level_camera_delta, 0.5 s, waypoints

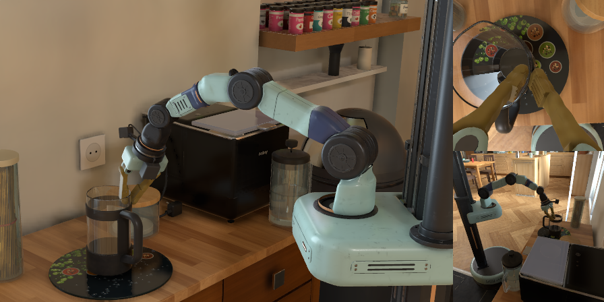R -193 553 1481, -36 90 25, 84 19 50, 4. Camera 1221, 1 29 96, 100 -3 0

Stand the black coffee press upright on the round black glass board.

R500504500499500500496
